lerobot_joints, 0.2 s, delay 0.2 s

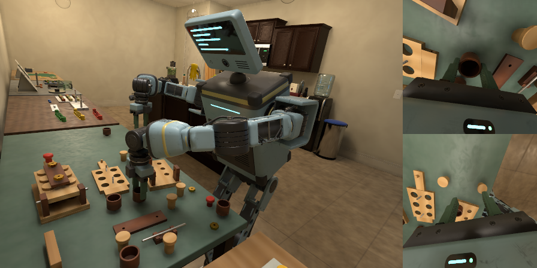R joints 124 83 -92 130 -83 96 -65, 353 -377 171, 0 0 -100, -93 -38 0, 55. L joints 113 5 -105 73 -86 76 -111, 531 -13 46, 0 0 -100, -4 100 0, 46. Torso joints 438. Base. Camera 831 620 512, -64 -71 -31, -76 64 10
{"right_j1.pos": 123.7, "right_j2.pos": 83.1, "right_j3.pos": -92.1, "right_j4.pos": 129.5, "right_j5.pos": -83.4, "right_j6.pos": 96.0, "right_j7.pos": -65.4, "right_grip.pos": 50, "left_j1.pos": 113.0, "left_j2.pos": 4.9, "left_j3.pos": -104.5, "left_j4.pos": 72.7, "left_j5.pos": -85.5, "left_j6.pos": 76.1, "left_j7.pos": -110.7, "left_grip.pos": 42, "t1.pos": 438.2, "forward.pos": 0.0, "left.pos": 0.0, "turn_left.pos": 0.0}

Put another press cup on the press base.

{"right_j1.pos": 123.7, "right_j2.pos": 83.1, "right_j3.pos": -92.1, "right_j4.pos": 129.5, "right_j5.pos": -83.4, "right_j6.pos": 95.9, "right_j7.pos": -65.4, "right_grip.pos": 50, "left_j1.pos": 117.9, "left_j2.pos": 5.8, "left_j3.pos": -101.3, "left_j4.pos": 75.0, "left_j5.pos": -82.4, "left_j6.pos": 80.8, "left_j7.pos": -109.9, "left_grip.pos": 33, "t1.pos": 438.3, "forward.pos": -0.1, "left.pos": 0.0, "turn_left.pos": 0.0}
